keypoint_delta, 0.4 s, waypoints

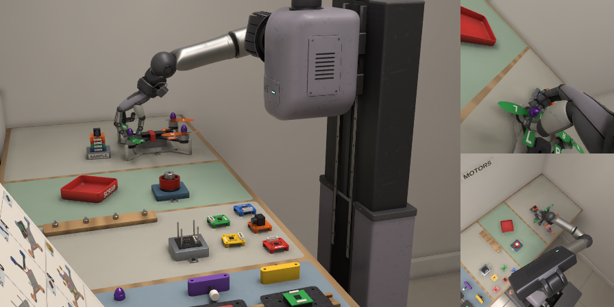R -268 448 1569, 2 100 0, -100 2 -6, 20, tips 13 23 104, 20 56 105, 5 56 105, -8 34 55. Base. Camera 523, 0 31 95, 100 1 0

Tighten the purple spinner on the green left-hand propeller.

R499498502479501526515499475t500500500m501499500r500500501
